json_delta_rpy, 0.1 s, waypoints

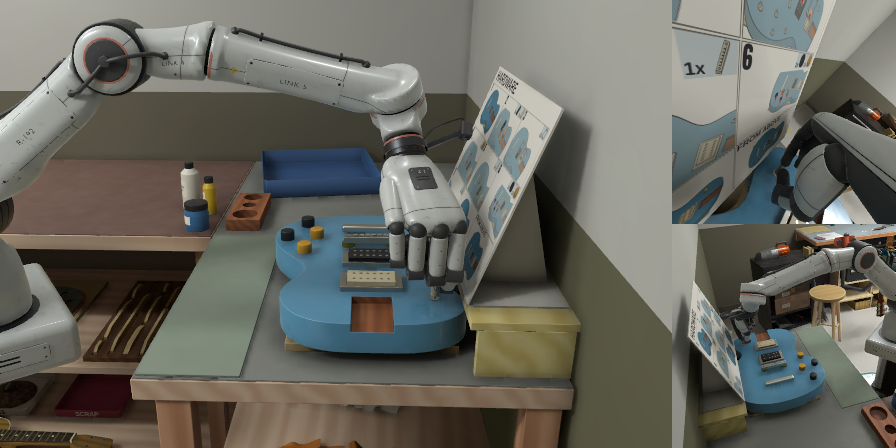R 606 -491 80, 1 1 -100, -34 -94 -1, 0, tips 24 52 155, 26 79 157, 9 62 105, -14 57 94, -30 55 85. Base. Camera -5 -1145 512, 52 78 -35, 83 -56 0

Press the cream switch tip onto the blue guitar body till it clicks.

{"arm": {"position": {"x": 0.7, "y": -0.3, "z": -0.7}, "thumb": {"thumb_x": 1.0, "thumb_y": 2.8, "thumb_z": -2.3}, "index": {"index_x": 1.0, "index_y": -5.1, "index_z": -3.0}, "middle": {"middle_x": -0.1, "middle_y": 0.2, "middle_z": 0.3}, "ring": {"ring_x": 0.0, "ring_y": -0.1, "ring_z": -0.1}, "little": {"little_x": 1.0, "little_y": 0.0, "little_z": -1.0}}, "base": {"forward": -0.1, "left": -0.1, "turn_left": 0.0}}
